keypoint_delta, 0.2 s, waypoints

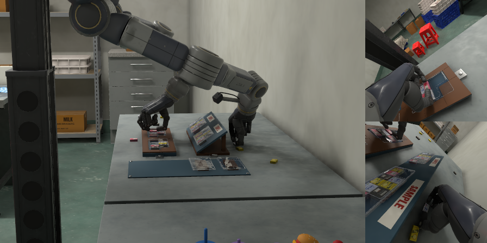R 173 405 1682, 0 100 0, -19 0 98, 16, tips 17 25 106, 17 69 108, 7 44 74, -10 40 66, -21 39 60. L -101 387 1794, -3 100 5, 100 3 7, 11, tips 18 -29 107, 18 -64 109, 7 -45 64, -10 -41 58, -22 -41 52. Base. Camera 407, 0 19 98, 100 0 0

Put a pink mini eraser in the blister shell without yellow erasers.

R500500500498500507501500494t500505500i500496500m500500499r500500500l500500500 L497500500501500498510501498t500501500i500499500m500501501r500501500l500500500 B500500500
